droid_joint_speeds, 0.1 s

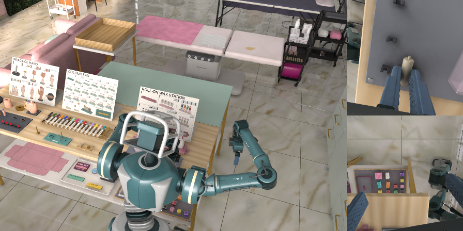R joints 142 72 -125 112 -71 99 -66, 377 -359 241, 0 -2 -100, -97 -23 0, 110. L joints 88 13 -103 107 -96 78 5, 352 -11 24, 0 0 -100, 100 1 0, 13. Torso joints 346. Base. Camera -857 -374 1466, 74 23 -63, 32 -95 4

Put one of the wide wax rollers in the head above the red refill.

[-0.01, -0.01, 0.00, -0.01, 0.00, -0.01, -0.01, 0.00, 0.36, 0.09, 0.37, 0.00, 0.42, 0.29, -0.16, 0.90, 0.000, 0.000, 0.000, 0.00]
